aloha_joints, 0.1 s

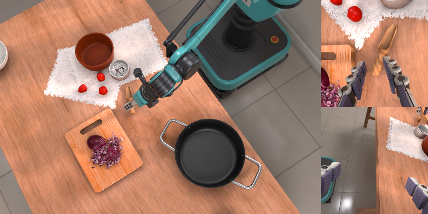R joints 31 18 133 48 101 70, 471 -219 138, 20 73 -65, 98 -15 13, 116. L joints 13 59 108 23 73 82, 821 268 52, 37 -30 -88, -92 -21 -32, 35. Torso joints 149. Camera 914 722 1315, -13 -29 -95, -85 53 -4
[0.235, 1.024, 1.880, 0.407, 1.275, 1.435, 0.30, 0.533, 0.320, 2.328, 0.844, 1.769, 1.219, 1.00, 0.149]

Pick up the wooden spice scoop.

[0.219, 1.037, 1.842, 0.341, 1.299, 1.259, 0.26, 0.533, 0.320, 2.328, 0.845, 1.769, 1.219, 1.00, 0.149]
